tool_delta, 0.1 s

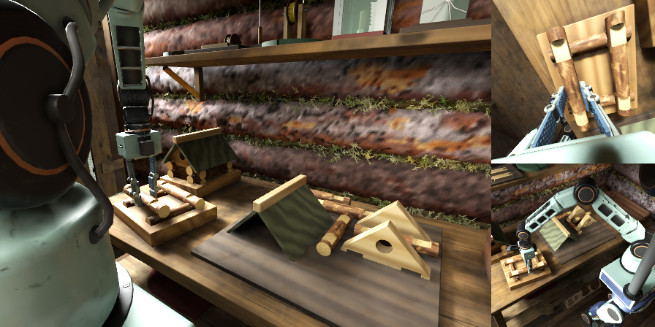R -284 303 686, -1 100 -1, 70 2 71, 32. Base. Camera 391, 0 29 96, 100 1 0

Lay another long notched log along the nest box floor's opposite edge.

R500500508500500500468 B500500500
